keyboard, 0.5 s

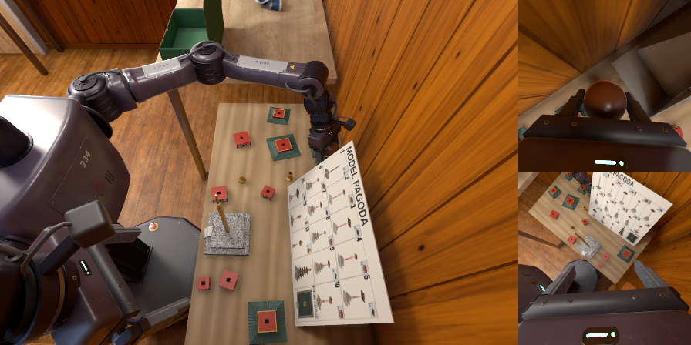R -141 351 72, 33 89 32, 67 2 -74, 110. L 223 722 506, 30 92 -25, -65 0 -76, 73. Base. Camera 819, -1 85 52, 100 1 0

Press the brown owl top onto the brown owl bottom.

L> f27 x16
